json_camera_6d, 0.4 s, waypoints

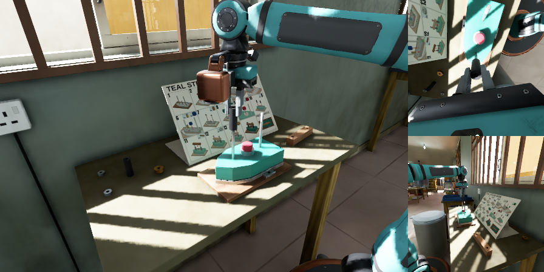R 81 -70 621, 6 89 46, 85 20 -49, 22. Camera 448, -5 -89 -44
{"arm": {"position": [0.081, -0.070, 0.621], "rotation": [0.520, -0.418, 0.745, 0.852, 0.195, -0.486], "gripper": 0.022}}

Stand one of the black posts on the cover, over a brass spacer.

{"arm": {"position": [0.084, -0.032, 0.641], "rotation": [0.521, -0.402, 0.753, 0.852, 0.196, -0.485], "gripper": 0.017}}
